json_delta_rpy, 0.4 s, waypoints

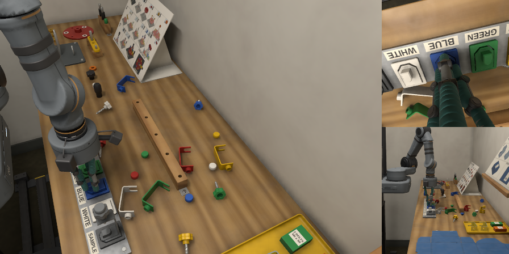R 306 -34 41, 0 0 -100, -50 87 0, 17. Base. Camera 318 -529 672, 36 63 -69, 89 -46 4

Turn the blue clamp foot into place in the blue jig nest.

{"arm": {"position": {"x": 0.5, "y": 0.2, "z": -7.5}, "rotation": {"roll": 0.0, "pitch": 0.1, "yaw": 0.0}, "grip": 0.00}}
